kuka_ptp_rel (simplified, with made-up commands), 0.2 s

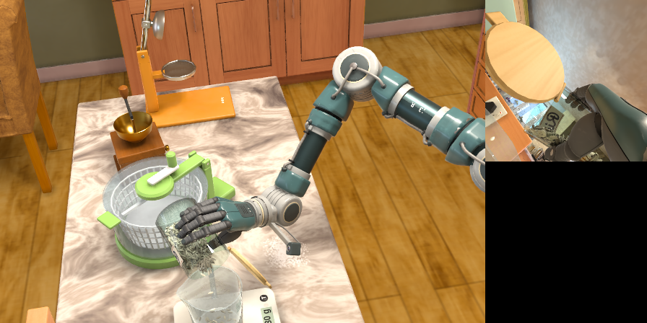R joints 33 109 -74 103 109 60 -31, 467 -603 227, 84 -48 -27, 41 21 89, 82, tips 19 -2 125, 20 97 125, 4 94 125, -13 96 122, -28 99 105. Torso joints 733. Camera 1066 50 1128, -59 -50 -63, -60 80 -7

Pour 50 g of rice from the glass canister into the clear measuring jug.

PTP_REL {A1 -0.22, A2 0.20, A3 0.25, A4 0.17, A5 -0.42, A6 -0.32, A7 -1.86}
GRIP(67.6)
